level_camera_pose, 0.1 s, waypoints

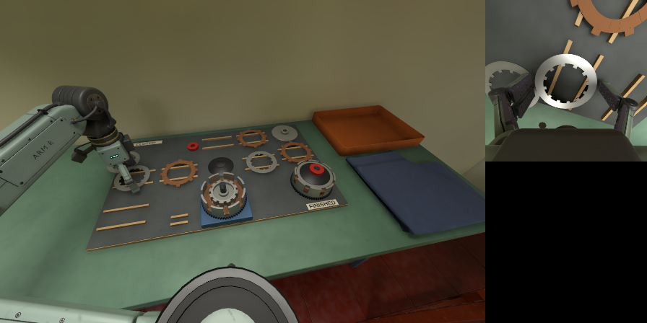R -342 438 363, 0 100 0, 55 0 -84, 110. Base. Camera 1313, 0 71 70, 100 0 0
R414609341500600500555500416110 B500500500

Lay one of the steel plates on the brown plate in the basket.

R414609341500600500555500416096
